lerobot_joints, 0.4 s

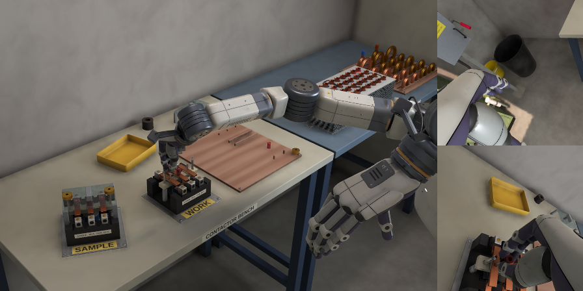R joints 98 21 -96 46 57 -94 92, 745 -311 113, 2 -5 -100, 36 -93 6, 4, tips 16 36 124, 24 54 126, 6 56 125, -10 42 58, -22 40 53. L joints 130 57 -84 87 91 -98 31, 526 336 390, 0 0 -100, -100 0 0, 96, tips 15 12 123, 21 -106 124, 4 -106 125, -13 -107 122, -28 -104 102. Torso joints 554. Base. Camera 836 896 904, -16 -84 -51, -99 17 3
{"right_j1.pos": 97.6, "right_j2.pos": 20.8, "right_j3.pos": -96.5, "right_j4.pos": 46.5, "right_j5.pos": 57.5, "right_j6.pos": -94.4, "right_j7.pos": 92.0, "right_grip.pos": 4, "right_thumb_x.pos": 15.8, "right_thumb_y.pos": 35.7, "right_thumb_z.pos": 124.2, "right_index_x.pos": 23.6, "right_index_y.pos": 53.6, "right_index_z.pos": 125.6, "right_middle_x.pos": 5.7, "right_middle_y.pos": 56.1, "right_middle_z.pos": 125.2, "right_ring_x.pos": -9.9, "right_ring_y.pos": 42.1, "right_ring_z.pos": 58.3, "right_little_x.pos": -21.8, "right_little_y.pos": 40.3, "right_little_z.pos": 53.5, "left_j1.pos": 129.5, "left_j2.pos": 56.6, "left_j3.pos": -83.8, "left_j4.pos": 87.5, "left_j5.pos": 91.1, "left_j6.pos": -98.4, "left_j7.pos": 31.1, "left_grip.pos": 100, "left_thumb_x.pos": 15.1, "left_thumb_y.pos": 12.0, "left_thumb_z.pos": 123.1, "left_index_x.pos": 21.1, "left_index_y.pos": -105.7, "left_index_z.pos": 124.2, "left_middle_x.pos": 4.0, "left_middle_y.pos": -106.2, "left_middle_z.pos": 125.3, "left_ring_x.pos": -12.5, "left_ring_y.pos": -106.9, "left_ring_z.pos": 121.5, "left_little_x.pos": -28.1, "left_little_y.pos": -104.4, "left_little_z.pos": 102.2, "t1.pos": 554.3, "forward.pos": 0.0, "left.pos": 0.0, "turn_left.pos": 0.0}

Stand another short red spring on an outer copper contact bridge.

{"right_j1.pos": 97.1, "right_j2.pos": 20.5, "right_j3.pos": -96.7, "right_j4.pos": 45.8, "right_j5.pos": 57.3, "right_j6.pos": -94.5, "right_j7.pos": 92.2, "right_grip.pos": 0, "right_thumb_x.pos": 15.6, "right_thumb_y.pos": 42.6, "right_thumb_z.pos": 122.2, "right_index_x.pos": 23.4, "right_index_y.pos": 51.6, "right_index_z.pos": 124.8, "right_middle_x.pos": 5.6, "right_middle_y.pos": 51.6, "right_middle_z.pos": 123.1, "right_ring_x.pos": -10.0, "right_ring_y.pos": 42.2, "right_ring_z.pos": 58.0, "right_little_x.pos": -21.5, "right_little_y.pos": 40.4, "right_little_z.pos": 53.5, "left_j1.pos": 129.5, "left_j2.pos": 56.6, "left_j3.pos": -83.8, "left_j4.pos": 87.4, "left_j5.pos": 91.1, "left_j6.pos": -98.4, "left_j7.pos": 31.0, "left_grip.pos": 100, "left_thumb_x.pos": 15.1, "left_thumb_y.pos": 12.0, "left_thumb_z.pos": 123.1, "left_index_x.pos": 21.1, "left_index_y.pos": -105.7, "left_index_z.pos": 124.2, "left_middle_x.pos": 4.0, "left_middle_y.pos": -106.2, "left_middle_z.pos": 125.3, "left_ring_x.pos": -12.5, "left_ring_y.pos": -106.9, "left_ring_z.pos": 121.5, "left_little_x.pos": -28.1, "left_little_y.pos": -104.4, "left_little_z.pos": 102.2, "t1.pos": 554.3, "forward.pos": 0.0, "left.pos": 0.0, "turn_left.pos": 0.0}
